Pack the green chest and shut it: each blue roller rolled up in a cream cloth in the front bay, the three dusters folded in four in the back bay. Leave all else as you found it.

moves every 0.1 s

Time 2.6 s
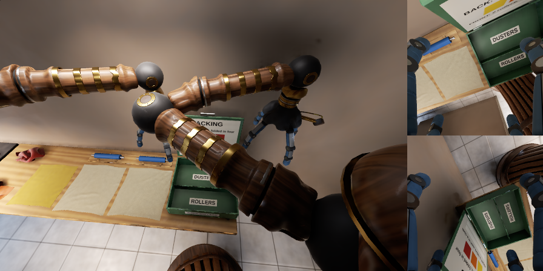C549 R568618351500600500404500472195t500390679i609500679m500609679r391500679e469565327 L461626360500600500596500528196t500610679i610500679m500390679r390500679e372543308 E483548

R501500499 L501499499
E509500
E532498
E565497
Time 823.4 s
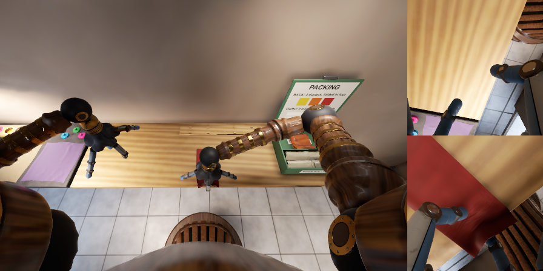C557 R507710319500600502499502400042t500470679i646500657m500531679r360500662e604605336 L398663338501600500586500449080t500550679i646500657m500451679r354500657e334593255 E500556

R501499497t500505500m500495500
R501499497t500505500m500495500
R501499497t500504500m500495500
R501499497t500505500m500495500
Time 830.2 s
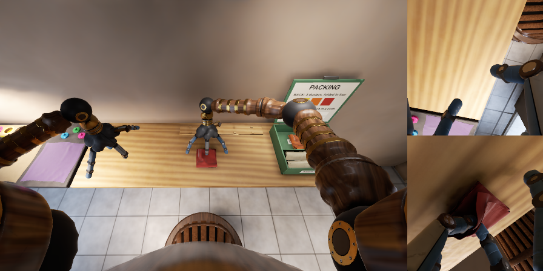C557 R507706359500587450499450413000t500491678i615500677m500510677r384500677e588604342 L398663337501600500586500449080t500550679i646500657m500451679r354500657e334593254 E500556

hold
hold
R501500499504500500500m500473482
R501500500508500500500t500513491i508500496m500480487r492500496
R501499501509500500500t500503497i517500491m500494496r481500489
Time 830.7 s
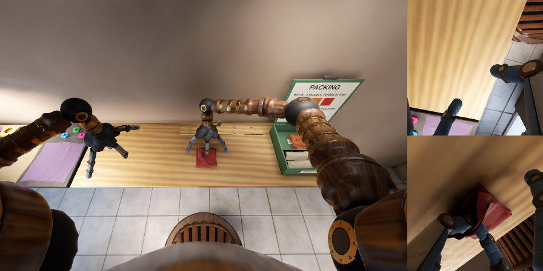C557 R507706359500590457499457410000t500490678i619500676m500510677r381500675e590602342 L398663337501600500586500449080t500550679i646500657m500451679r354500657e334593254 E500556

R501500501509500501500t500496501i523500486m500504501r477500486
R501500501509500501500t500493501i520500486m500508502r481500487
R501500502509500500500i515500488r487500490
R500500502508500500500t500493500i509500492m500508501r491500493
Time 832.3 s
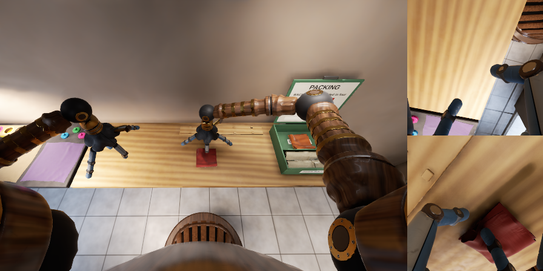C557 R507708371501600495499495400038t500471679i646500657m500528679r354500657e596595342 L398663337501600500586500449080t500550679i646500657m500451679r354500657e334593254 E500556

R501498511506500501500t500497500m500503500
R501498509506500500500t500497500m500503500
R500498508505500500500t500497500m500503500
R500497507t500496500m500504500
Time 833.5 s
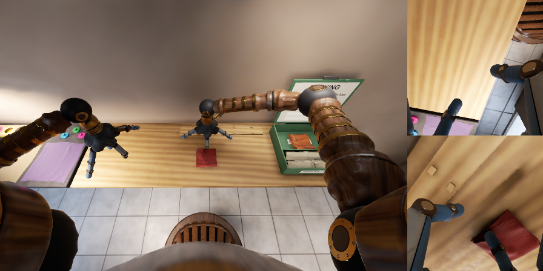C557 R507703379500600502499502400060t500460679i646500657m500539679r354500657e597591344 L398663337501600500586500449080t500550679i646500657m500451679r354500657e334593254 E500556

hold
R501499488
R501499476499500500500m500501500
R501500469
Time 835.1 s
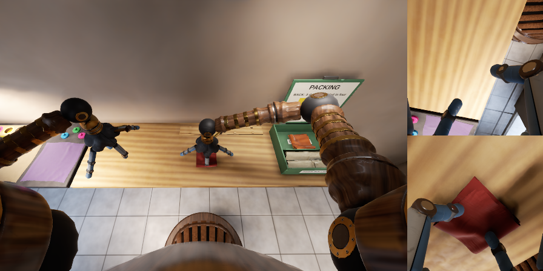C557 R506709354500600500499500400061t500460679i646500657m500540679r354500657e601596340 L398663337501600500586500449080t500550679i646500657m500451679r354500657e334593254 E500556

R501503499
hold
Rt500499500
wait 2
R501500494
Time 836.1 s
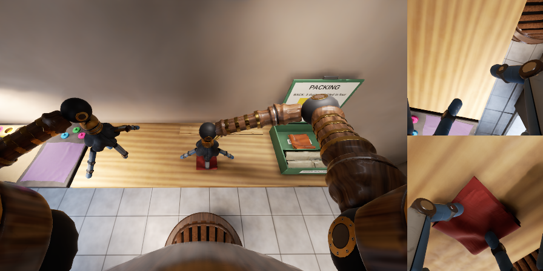C557 R507710348500600501499501400062t500459679i646500657m500540678r354500657e602597340 L398663337501600500586500449080t500550679i646500657m500451679r354500657e334593255 E500556

R501501477t500501500
R501500475
R501500474
R501501475t500501500
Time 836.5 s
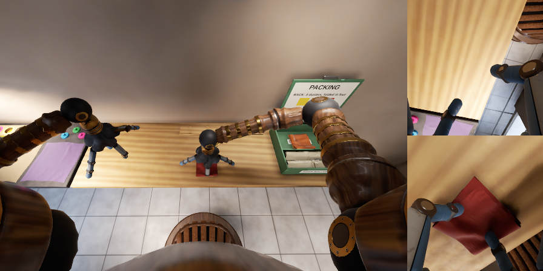C557 R507710338500600501499501400061t500459679i646500657m500540678r354500657e603599339 L398663337501600500586500449080t500550679i646500657m500451679r354500657e334593255 E500556

R501501475
R501500476
R501500477
R501501479
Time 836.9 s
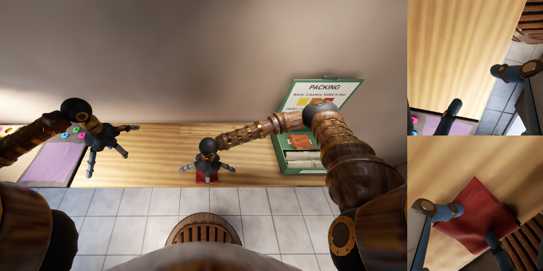C557 R507710328500600501499501400061t500460679i646500657m500540678r354500657e603602337 L398663338501600500586500449080t500550679i646500657m500451679r354500657e334593255 E500556

R501501481
R501500485
R501500489t500500499
R501501493
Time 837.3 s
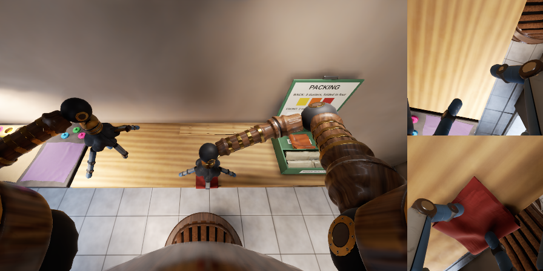C557 R507710322500600501499501400061t500460679i646500657m500540678r354500657e603603337 L398663338501600500586500449080t500550679i646500657m500451679r354500657e334593255 E500556

hold
R501500499
hold
R501499499i498500502m500499500r502500501
R501496499i497500503r502500502
R501493499i497500503
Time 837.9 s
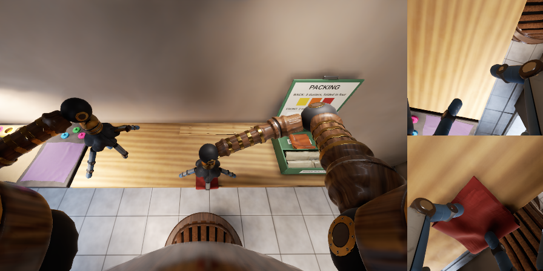C557 R507709321500600500499500400060t500459678i645500659m500539678r355500659e603603337 L398663338501600500586500449080t500550679i646500657m500451679r354500657e334593255 E500556

R501492498i497500502r503500502
R501493497t500500501i502500498m500501501r499500499
R501495494505500500500
R501497491510499500500m500501500
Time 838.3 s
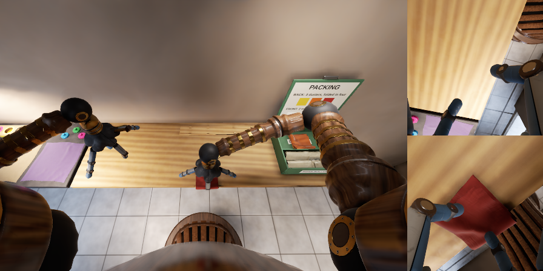C557 R507707320500600503499503400061t500459679i644500659m500540679r355500659e603602337 L398663337501600500586500449080t500550679i646500657m500451679r354500657e334593255 E500556

R500499486512499500500
R500499483513500500500
R500499482513500500500
R500499483513500500500
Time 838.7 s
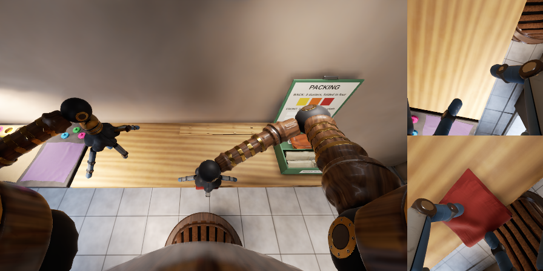C557 R507706315500598522500522402061t500459679i645500658m500540679r354500658e599607337 L398663338501600500586500449080t500550679i646500657m500451679r354500657e334593255 E500556

R500500485513500500500
R500501488512500500500
R501503492507500500500
R501506495
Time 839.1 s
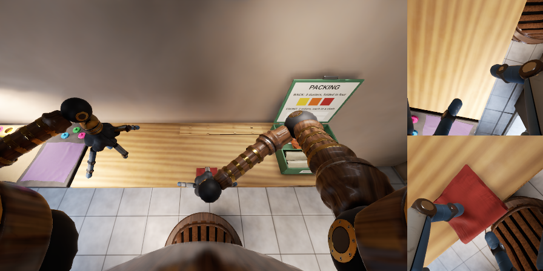C557 R507707311500593537499537407061t500459679i645500658m500540679r354500658e592613336 L398663338501600500586500449080t500550679i646500657m500451679r354500657e334593255 E500556

R501510498
R501512498
R501511498
R501508498
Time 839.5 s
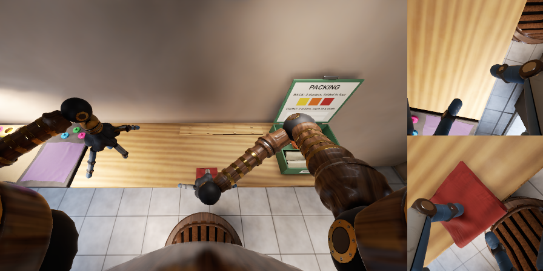C557 R507711310501593537500537407061t500459679i645500658m500540679r354500658e591616335 L398663338501600500586500449080t500550679i646500657m500451679r354500657e334593255 E500556

R501504500
R501501502
R501500506
R501499508
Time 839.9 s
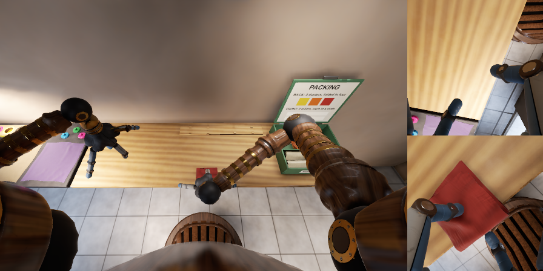C557 R507713311500593537500537407061t500459679i645500658m500540679r354500658e592616335 L398663338501600500586500449080t500550679i646500657m500451679r354500657e334593255 E500556

R501499509
R501499509
R501500507
R501500506
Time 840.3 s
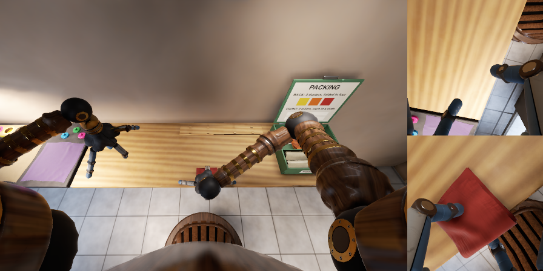C557 R507713315500593537500537407061t500459679i645500658m500540679r354500658e593614336 L398663338501600500586500449080t500550679i646500657m500451679r354500657e334593255 E500556

R501499504498500500500
R501498502495500500500
R501497501494500500500
R501496501494500500500
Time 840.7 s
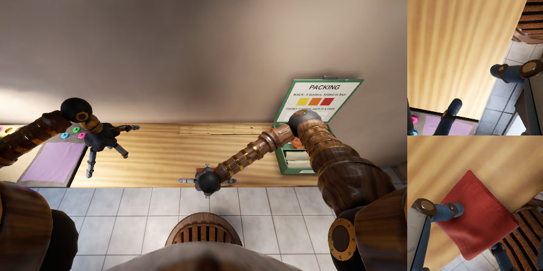C557 R507712317501595531500531405062t500459679i645500658m500541679r354500658e595611336 L398663338501600500586500449080t500550679i646500657m500451679r354500657e334593255 E500556

R500496501493500500500e505490503
R500496501493500500500e505489504
R501497501494500501500
R501498501495500501500
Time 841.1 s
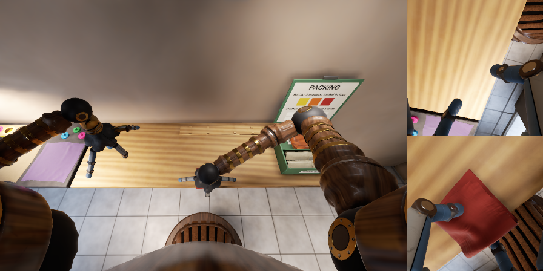C557 R507711317500598522500522402062t500459679i645500658m500541679r354500658e598608337 L398663338501600500586500449080t500550679i646500657m500451679r354500657e334593255 E500556

R501497502496500500500 L501499499
R501497502496500500500
R501498501495500500500
R501498501495500500500
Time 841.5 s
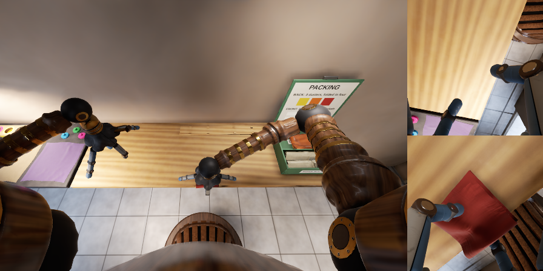C557 R507710318501599515500515401062t500459679i645500658m500541679r354500658e600606337 L398663338501600500586500449080t500550679i646500657m500451679r354500657e334593255 E500556

R500498502496500500500
R501499503
R501499504498500500500
R501498504498500500500
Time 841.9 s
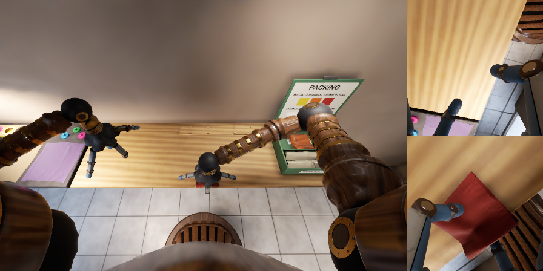C557 R507710319501599510500510401062t500459679i645500658m500541679r354500658e600604338 L398663338501600500586500449080t500550679i646500657m500451679r354500657e334593255 E500556

R501498503498500501500
R501499502498500501500
hold
hold
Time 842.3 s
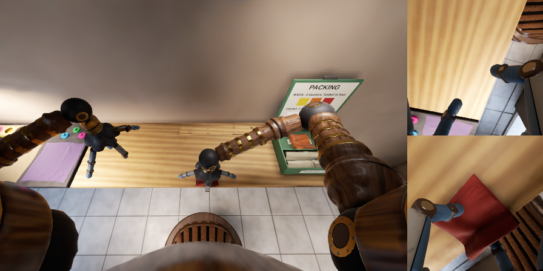C557 R506709321500600508499508400062t500459679i645500658m500541679r354500658e602603337 L398663338501600500586500449080t500550679i646500657m500451679r354500657e334593255 E500556

hold
Rt500502499m500498499
R501500498t500506498i497500503m500492498r503500503
R501500497501500500500t500505500i501500500m500496500r500500499
R501499497m500497501
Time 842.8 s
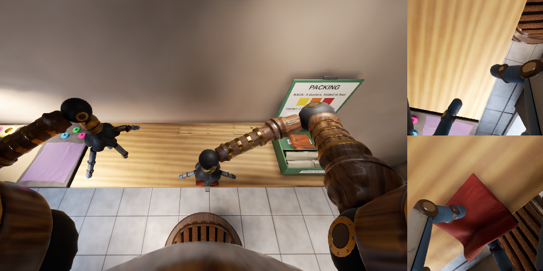C557 R506709320500600508500508400052t500464678i645500658m500536678r356500659e601603337 L398663338501600500586500449080t500550679i646500657m500451679r354500657e334593255 E500556

R501499497502500500500t500503501m500498501r499500499
R501499496t500501500m500498500
R501499496501500500500t500507497i499500501m500491496r498500498
R501499497501500500500t500505500i501500499m500496500r497500497
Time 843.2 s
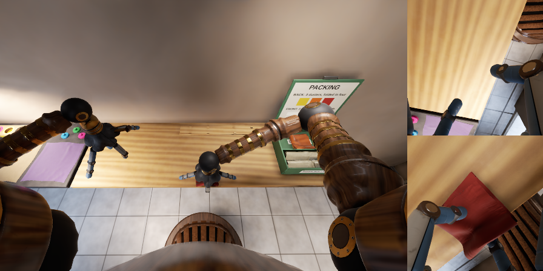C557 R507709319500599510500510401043t500469677i645500659m500531677r358500661e601604337 L398663338501600500586500449080t500550679i646500657m500451679r354500657e334593255 E500556

R501500497501500500500r497500497
R500500496501500500500t500502501m500500502
R500499496501500500500t500504501m500497501
R501499496502500500500t500505500m500496500
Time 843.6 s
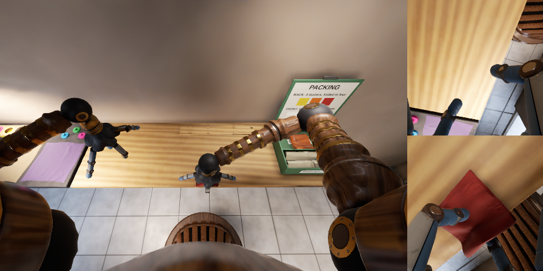C557 R506709318500599512500512401037t500473679i644500659m500530679r358500661e600605337 L398663338501600500586500449080t500550679i646500657m500451679r354500657e334593255 E500556

R501500496t500505500m500495500
R501500496501500500500t500506500m500495500
R501499497501500500500m500495500
R501499497t500505500m500495500
